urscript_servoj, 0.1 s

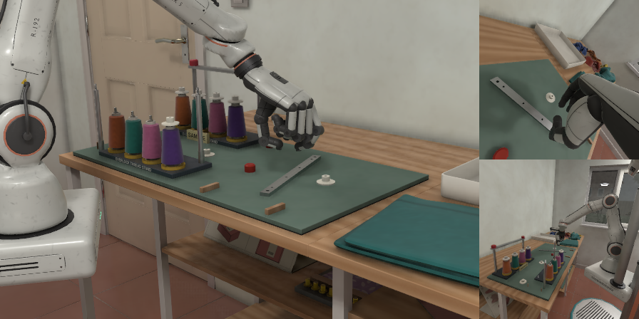R joints -26 11 115 -60 50 75, 598 156 85, -1 -1 -100, 87 -49 -1, 11, tips 24 44 154, 25 91 157, 9 62 105, -14 57 94, -30 55 84. Torso joints 424. Base. Camera 281 -1173 466, 15 95 -28, 99 -17 -3
servoj([-0.4582, 0.1900, 2.0032, -1.0527, 0.8651, 1.3024])
rq_move(234)
set_thumb([0.024, 0.044, 0.154])
set_index([0.025, 0.091, 0.157])
set_middle([0.009, 0.062, 0.105])
set_ring([-0.014, 0.057, 0.094])
set_little([-0.030, 0.055, 0.084])
set_torso([0.424])
set_base([0.000, 0.000, 0.0000])

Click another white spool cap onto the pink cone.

servoj([-0.3745, 0.2690, 1.9394, -1.0506, 0.7673, 1.2846])
set_thumb([0.024, 0.043, 0.155])
set_index([0.025, 0.090, 0.157])
set_middle([0.008, 0.063, 0.105])
set_little([-0.029, 0.055, 0.084])
